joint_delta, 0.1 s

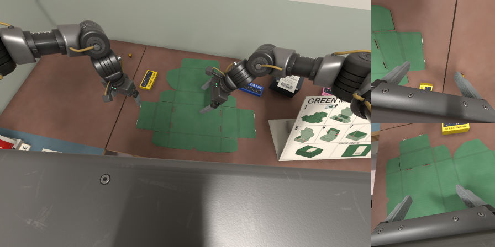R joints 67 25 -97 86 -43 -1 56, 517 -49 96, 1 54 -84, 100 -3 0, 110. L joints 74 37 -99 95 -72 -15 129, 495 279 106, 1 1 -100, 31 95 1, 110. Torso joints 851. Base. Camera 109 4 743, 41 3 -91, 6 -100 0

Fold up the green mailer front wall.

R501500500501500500501500 L522434440572514474480500 B500500500
